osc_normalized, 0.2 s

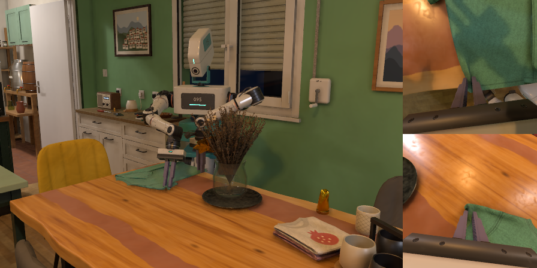R 686 3 778, 48 1 -88, 0 -100 -1, 14. L 409 89 774, 1 0 -100, -53 -85 0, 14. Base. Camera 2194 561 1342, -95 -25 -20, -25 97 0

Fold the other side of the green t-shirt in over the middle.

[-0.005, -0.007, 0.000, 0.002, 0.000, 0.007, 0.84, -0.003, -0.005, 0.000, 0.010, -0.005, 0.001, 0.84, 0.000, 0.000, 0.000]
